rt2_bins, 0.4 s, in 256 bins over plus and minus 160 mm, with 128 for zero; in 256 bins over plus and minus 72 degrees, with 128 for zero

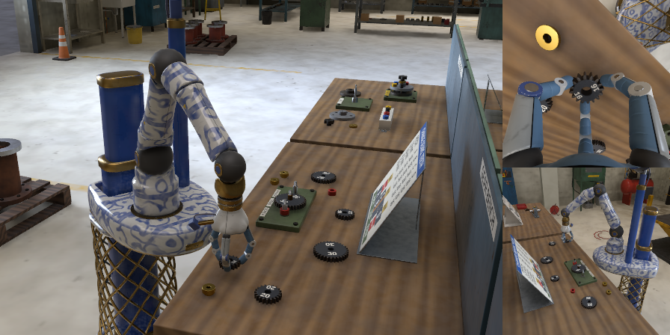R 487 -3 907, 0 -1 -100, -70 72 -1, 44, tips 0 -30 145, 28 16 146, -26 12 145. Base. Camera 1531 -662 1648, -77 53 -37, 56 83 1

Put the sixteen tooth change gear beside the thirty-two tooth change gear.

0 98 175 179 129 106 143 202 128 128 128 128 128 128 129 128 129 128 128 128
